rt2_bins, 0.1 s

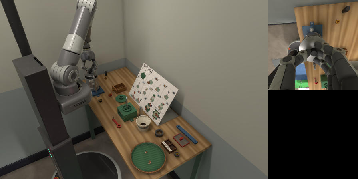R 388 368 999, 0 0 -100, 95 -30 0, 18, tips 0 -19 175, 30 11 176, 0 22 179, -30 12 176. Camera -253 -948 1863, 52 61 -60, 76 -65 -1

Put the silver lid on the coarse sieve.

0 128 128 128 128 128 128 250 128 128 128 128 128 128 128 128 128 128 128 128
